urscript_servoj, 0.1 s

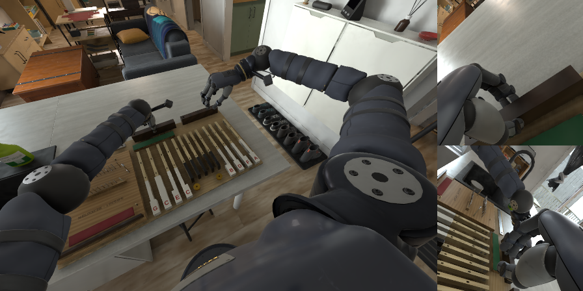R joints 74 72 -76 91 144 -60 -74, 519 -281 1132, 12 42 -90, 24 87 43, 13, tips 15 33 125, 24 61 125, 7 61 125, -10 41 66, -22 39 60. L joints 75 -11 -90 32 48 -51 54, 720 -81 959, 4 0 -100, -100 8 -4, 20, tips 15 -30 124, 24 -65 125, 6 -65 125, -10 -40 61, -21 -40 55. Torso joints 795. Base. Camera 113 -42 1500, 51 -34 -79, -55 -83 0
servoj([1.2946, 1.2640, -1.3192, 1.5908, 2.5063, -1.0498, -1.2829]) # right
rq_move(221) # right
set_thumb([0.015, 0.033, 0.125]) # right
set_index([0.024, 0.061, 0.125]) # right
set_middle([0.007, 0.061, 0.125]) # right
set_ring([-0.010, 0.041, 0.066]) # right
set_little([-0.022, 0.039, 0.060]) # right
servoj([1.3063, -0.1959, -1.5684, 0.5581, 0.8440, -0.8974, 0.9345]) # left
rq_move(203) # left
set_thumb([0.015, -0.030, 0.124]) # left
set_index([0.024, -0.065, 0.125]) # left
set_middle([0.006, -0.065, 0.125]) # left
set_ring([-0.010, -0.040, 0.061]) # left
set_little([-0.021, -0.040, 0.055]) # left
set_torso([0.795])
set_base([0.000, 0.000, 0.0000])

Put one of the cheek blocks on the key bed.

set_thumb([0.016, 0.034, 0.125]) # right
set_index([0.024, 0.060, 0.125]) # right
set_middle([0.007, 0.060, 0.125]) # right
set_ring([-0.010, 0.041, 0.065]) # right
set_little([-0.021, 0.039, 0.059]) # right
servoj([1.3106, -0.1932, -1.5665, 0.5655, 0.8442, -0.9034, 0.9359]) # left
rq_move(242) # left
set_thumb([0.017, -0.052, 0.117]) # left
set_index([0.023, -0.056, 0.123]) # left
set_middle([0.006, -0.054, 0.121]) # left
set_ring([-0.010, -0.040, 0.059]) # left
set_little([-0.021, -0.040, 0.053]) # left
set_base([0.000, 0.000, -0.0001])
